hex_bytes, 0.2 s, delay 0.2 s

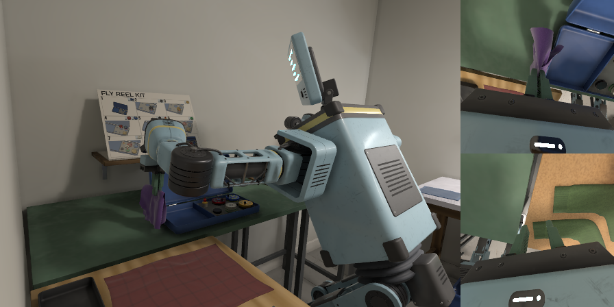R 326 289 1388, 1 100 0, 38 0 93, 36. L -230 297 868, -6 100 -5, 79 8 61, 3. Base. Camera 432, 1 18 98, 100 -5 0

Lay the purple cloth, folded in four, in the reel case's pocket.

800800800800800800AD27DE94B8B38D18137F8FFF800800800
